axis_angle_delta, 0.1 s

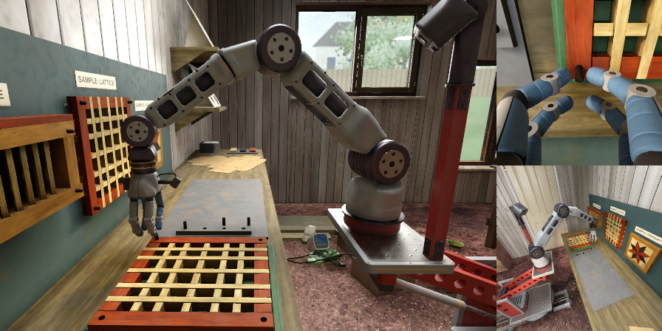R 918 138 925, -1 1 -100, -1 100 1, 16, tips 19 -16 147, 18 16 147, -18 16 147, -18 -15 146. Camera 657 808 1245, 1 -97 -23, -100 -1 0

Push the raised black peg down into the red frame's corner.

position: 0.0 0.0 1.2; thumb: 0.0 0.0 0.0; index: 0.0 0.0 0.0; middle: 0.0 0.0 0.0; ring: 0.0 0.0 0.0
